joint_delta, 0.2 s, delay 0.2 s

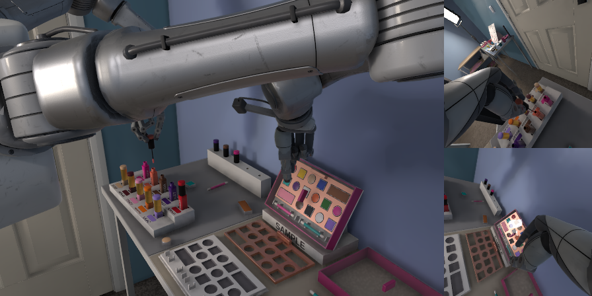R joints 86 86 -93 122 -110 40 -137, 524 -260 250, 0 0 -100, 92 39 -1, 14, tips 15 30 134, 16 72 136, 7 47 80, -11 43 71. L joints 101 46 -124 86 -58 87 8, 527 235 197, 0 0 -100, 83 -56 0, 10, tips 16 -37 135, 26 -62 136, 6 -64 136, -11 -46 60. Torso joints 792. Camera -79 -683 614, 64 66 -39, 71 -71 -3

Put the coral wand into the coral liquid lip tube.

R500500500500500500500499t500500500i500499500m500500500r500500500 L494499499499496494500490t500482494i498508497m500509496r500500500
